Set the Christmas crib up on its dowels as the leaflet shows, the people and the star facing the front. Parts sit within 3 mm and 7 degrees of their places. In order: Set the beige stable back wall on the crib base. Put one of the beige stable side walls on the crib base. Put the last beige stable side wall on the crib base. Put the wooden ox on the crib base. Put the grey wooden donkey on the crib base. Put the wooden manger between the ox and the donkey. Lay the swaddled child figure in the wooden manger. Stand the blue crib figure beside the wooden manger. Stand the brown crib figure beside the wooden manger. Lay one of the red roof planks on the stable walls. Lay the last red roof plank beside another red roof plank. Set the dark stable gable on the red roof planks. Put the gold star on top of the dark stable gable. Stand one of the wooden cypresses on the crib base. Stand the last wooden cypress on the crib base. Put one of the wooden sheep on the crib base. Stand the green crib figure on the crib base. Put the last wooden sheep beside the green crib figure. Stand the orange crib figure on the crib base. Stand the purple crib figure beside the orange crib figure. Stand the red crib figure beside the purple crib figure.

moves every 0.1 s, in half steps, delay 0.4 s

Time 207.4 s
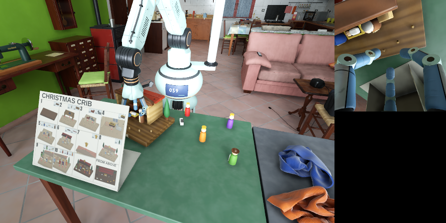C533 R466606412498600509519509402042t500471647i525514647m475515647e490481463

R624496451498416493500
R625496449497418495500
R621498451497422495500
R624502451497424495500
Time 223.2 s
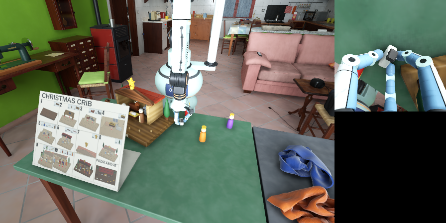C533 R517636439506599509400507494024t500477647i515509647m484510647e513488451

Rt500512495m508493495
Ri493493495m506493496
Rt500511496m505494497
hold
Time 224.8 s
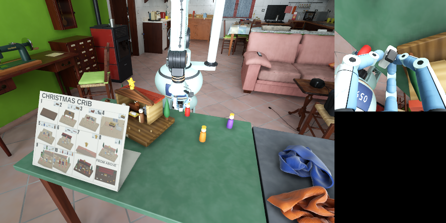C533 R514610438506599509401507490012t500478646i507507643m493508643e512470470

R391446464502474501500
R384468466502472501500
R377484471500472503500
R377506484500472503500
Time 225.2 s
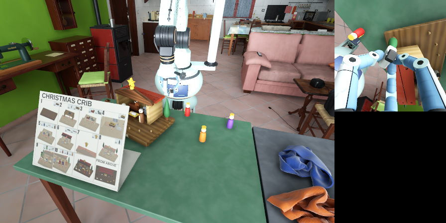C533 R499588432505599509403507476012t500478646i507507643m493508643e509462484

R376524495499470502500
R382544510499470502500
R389558524500472503500
R393564535502472501500
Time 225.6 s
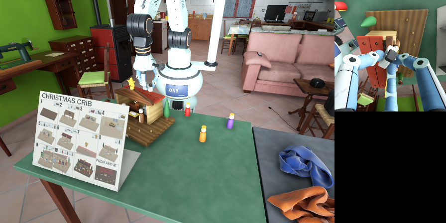C533 R474580425503599510410507457012t500478646i507507643m493508643e500464482

R395562539502474501500
R392562542500474503500
R393560540500476503500
R403568535499478502500
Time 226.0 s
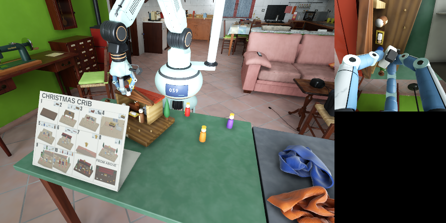C533 R448588427500599510421507439012t500478646i507508643m493508643e488471476

R418580529500482500500
R444584519502486501500
R468584511500488503500
R489568504
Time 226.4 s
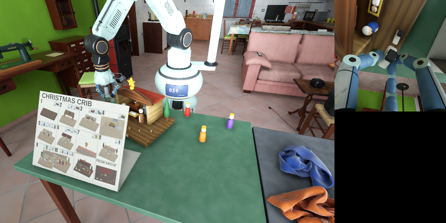C533 R425600436498599511434507425012t500478646i507508643m493508643e473480474

R497550500
R500526500
R502510501500498500500
hold
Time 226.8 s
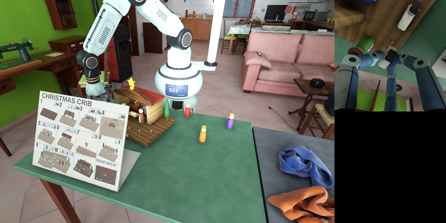C533 R412617440497599511443507418012t500478646i507508643m493508643e461493471

hold
R501502498503502500500
R501504498507504498500
R500508500
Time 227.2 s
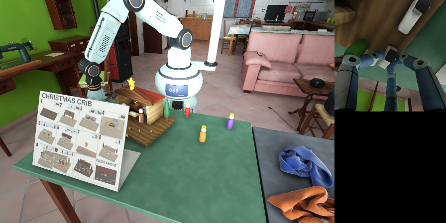C533 R411624440496599511444507417012t500478646i507507643m493508643e459497469

R500510500
R500508500
R500508500
R500508500
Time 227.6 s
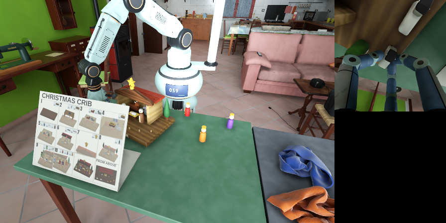C533 R412625440497599514444509418012t500478646i507507643m493508643e459498469

R500508500501500498500
R500508500
R500508500
R500506500
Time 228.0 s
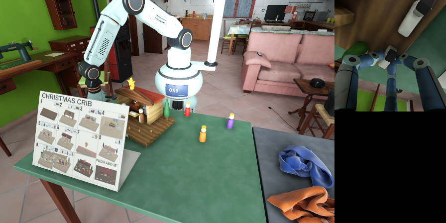C533 R412627441497599514443510418012t500478646i507507643m493508643e458500468

hold
hold
Rt500509496i496494497m503495497
Rt500503498i505499501m495500501
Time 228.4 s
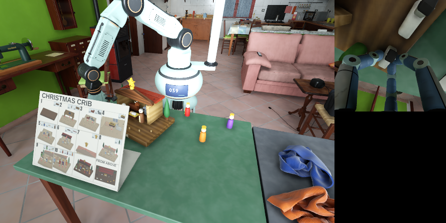C533 R412628441498599515443511418012t500478646i507507643m493507643e458501467

Rt500496500i515505503m486505503
Rt500494500i518507503m483507503
Rt500494501i517507503m484506503
Ri509504501m492503501
Rt500499500i507503501
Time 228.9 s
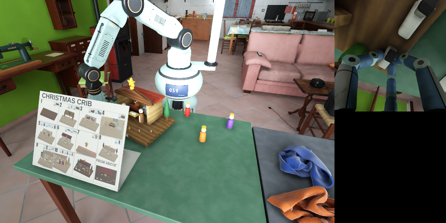C533 R412629441498599515443511418014t500477646i508508644m491508643e458501467

Ri506503501
Rm501500500
Ri506503502
hold
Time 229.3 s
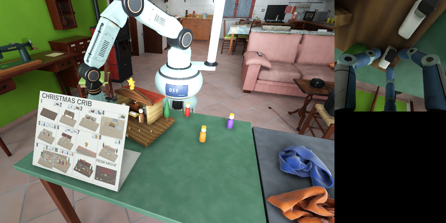C533 R412629441498599515443511418040t500471647i523513646m475514646e458501467

hold
R500478500t500499500m499500500
R501454498i506503502
R511436493500496500500i500500501
R527430486498490499500i497499499
R552432467498480499500i496498499
R579440453498468496500
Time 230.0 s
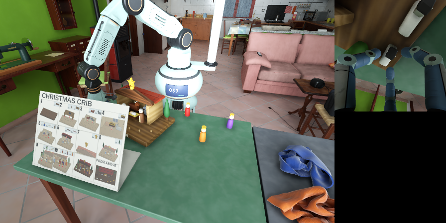C533 R412625440498599515443511418044t500471647i528516647m475514646e458500468

R597454442499458494500
R606464439499452494500
R611474438497446495500
R616480439497442495500
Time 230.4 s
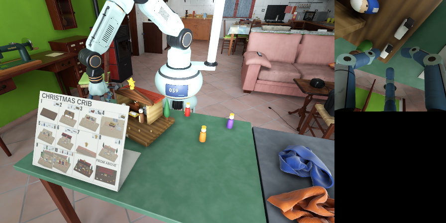C533 R420611435497599513453510412043t500471647i526515647m475514646e466490470

R619486441497438495500
R619490444497434495500
R621492451497432495500
R625496459498432496500
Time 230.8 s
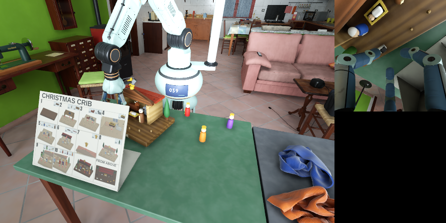C533 R443604422495599510489510401043t500471647i526515647m475514646e480482467

R626500470497432497500
R632504480497432497500
R632506488498434499500
R630508494500436500500
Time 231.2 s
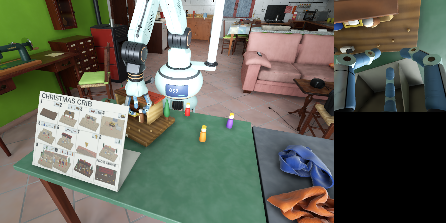C533 R470601411494600506538508408043t500471647i526515647m475514646e494478465

R633510497500438500500
R631510497499442502500
R628514497499448502500
R623518496500454500500
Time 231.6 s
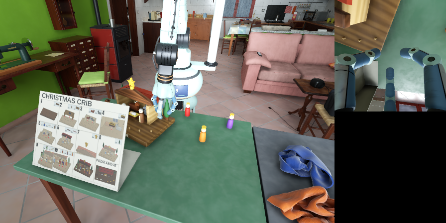C533 R502603407492600500582507443043t500471647i526515647m475514646e511475464

R606524495500464500500
R584532498500474500500
R550538499500484500500
R524540499500490500500
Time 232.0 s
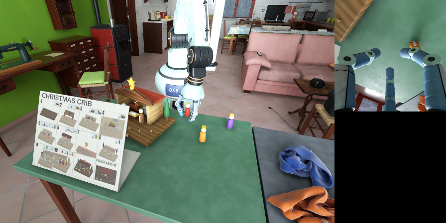C533 R527605406490599497597509475043t500471647i526515647m475514646e522476463

R506526499
R500510500
hold
hold
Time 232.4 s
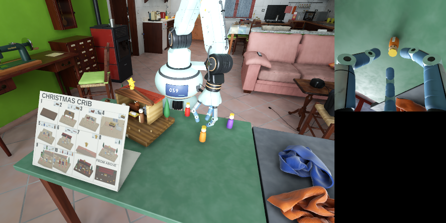C533 R542613405490599496599510494043t500471647i526515647m475514646e533482458

R498520499500492497500
R497542497500486497500
R498552499500490500500
R500554500
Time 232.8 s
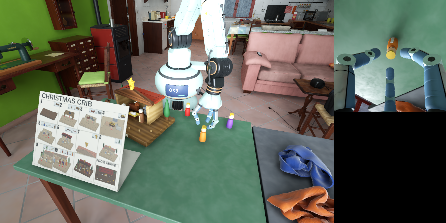C533 R542614405490599495599509494043t500471647i526515647m475514646e533483458

R500548500
R500536500
R500518500
hold
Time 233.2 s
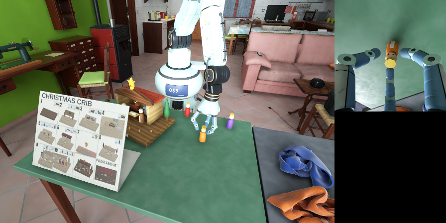C533 R542623405491600495600509501043t500471647i526515647m475514646e533487454

R500500500
Rt500505500i495497500m504498500
hold
Rt500505500m504498500
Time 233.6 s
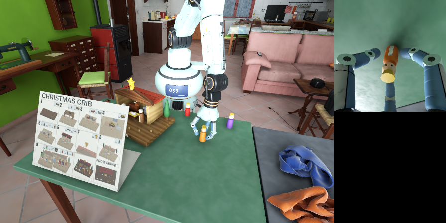C533 R542630405491599495600509501043t500471647i526515647m475514646e534492450

Rt500505500i495497500m504498500
Rt500505500i495497500m504498500
Rt500505500i495497500m504498500
Rt500505500i495497500m504498500
Rt500501499i498499499m502499499
